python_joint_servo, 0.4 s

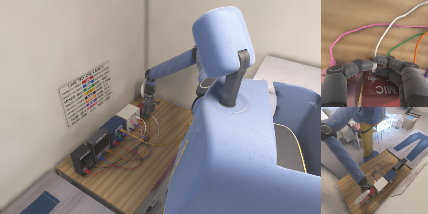R joints 57 79 -95 74 -50 5 9, 536 -850 39, 3 4 -100, 21 98 4, 3, tips 0 -15 159, 15 9 161, -15 13 161. Torso joints 915. Base. Camera 96 514 1234, 19 -76 -61, -96 -28 4
arm.servo_j([0.997, 1.375, -1.657, 1.298, -0.881, 0.092, 0.163])
arm.gripper.move(0.003)
arm.move_thumb(0.000, -0.015, 0.159)
arm.move_index(0.015, 0.009, 0.161)
arm.move_middle(-0.015, 0.013, 0.161)
torso.move(0.915)
base.move(0.000, 0.000, 0.000)

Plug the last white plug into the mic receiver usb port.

arm.servo_j([1.006, 1.358, -1.653, 1.282, -0.895, 0.071, 0.171])
arm.gripper.move(0.000)
arm.move_thumb(0.000, 0.008, 0.143)
arm.move_index(0.015, -0.011, 0.147)
arm.move_middle(-0.015, -0.008, 0.148)
